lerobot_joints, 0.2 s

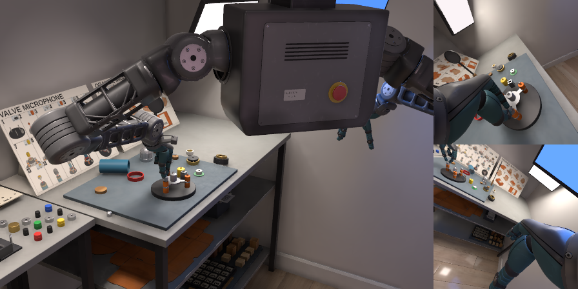R joints -50 46 37 127 74 -56 -30, 330 -418 168, 0 0 -100, 86 50 1, 96, tips 15 -12 123, 21 106 124, 4 106 125, -13 107 122. L joints -8 62 -29 126 33 -45 21, 383 235 93, -1 0 -100, -86 50 1, 0, tips 15 -38 123, 16 -58 125, 6 -44 72, -10 -40 64. Torso joints 502. Base. Camera -975 498 738, 89 -28 -37, -29 -96 3
{"right_j1.pos": -50.3, "right_j2.pos": 46.4, "right_j3.pos": 36.8, "right_j4.pos": 126.9, "right_j5.pos": 73.7, "right_j6.pos": -56.1, "right_j7.pos": -29.6, "right_grip.pos": 100, "right_thumb_x.pos": 14.9, "right_thumb_y.pos": -12.0, "right_thumb_z.pos": 123.1, "right_index_x.pos": 21.1, "right_index_y.pos": 105.7, "right_index_z.pos": 124.2, "right_middle_x.pos": 3.9, "right_middle_y.pos": 106.3, "right_middle_z.pos": 125.3, "right_ring_x.pos": -12.5, "right_ring_y.pos": 106.7, "right_ring_z.pos": 121.6, "left_j1.pos": -7.7, "left_j2.pos": 62.3, "left_j3.pos": -28.8, "left_j4.pos": 125.9, "left_j5.pos": 33.3, "left_j6.pos": -45.3, "left_j7.pos": 20.9, "left_grip.pos": 0, "left_thumb_x.pos": 15.0, "left_thumb_y.pos": -37.9, "left_thumb_z.pos": 122.9, "left_index_x.pos": 16.1, "left_index_y.pos": -57.5, "left_index_z.pos": 125.2, "left_middle_x.pos": 6.4, "left_middle_y.pos": -43.6, "left_middle_z.pos": 72.1, "left_ring_x.pos": -9.9, "left_ring_y.pos": -40.4, "left_ring_z.pos": 64.2, "t1.pos": 501.9, "forward.pos": 0.0, "left.pos": 0.0, "turn_left.pos": 0.0}

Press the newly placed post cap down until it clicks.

{"right_j1.pos": -50.3, "right_j2.pos": 46.4, "right_j3.pos": 36.8, "right_j4.pos": 126.9, "right_j5.pos": 73.7, "right_j6.pos": -56.1, "right_j7.pos": -29.6, "right_grip.pos": 100, "right_thumb_x.pos": 14.9, "right_thumb_y.pos": -12.0, "right_thumb_z.pos": 123.1, "right_index_x.pos": 21.1, "right_index_y.pos": 105.6, "right_index_z.pos": 124.3, "right_middle_x.pos": 3.9, "right_middle_y.pos": 106.3, "right_middle_z.pos": 125.3, "right_ring_x.pos": -12.6, "right_ring_y.pos": 106.7, "right_ring_z.pos": 121.6, "left_j1.pos": -7.6, "left_j2.pos": 61.3, "left_j3.pos": -29.4, "left_j4.pos": 124.8, "left_j5.pos": 32.6, "left_j6.pos": -44.9, "left_j7.pos": 20.5, "left_grip.pos": 7, "left_thumb_x.pos": 15.0, "left_thumb_y.pos": -30.9, "left_thumb_z.pos": 123.9, "left_index_x.pos": 15.1, "left_index_y.pos": -64.5, "left_index_z.pos": 125.2, "left_middle_x.pos": 6.4, "left_middle_y.pos": -43.5, "left_middle_z.pos": 72.3, "left_ring_x.pos": -9.9, "left_ring_y.pos": -40.4, "left_ring_z.pos": 64.4, "t1.pos": 502.3, "forward.pos": 0.1, "left.pos": 0.0, "turn_left.pos": 0.0}
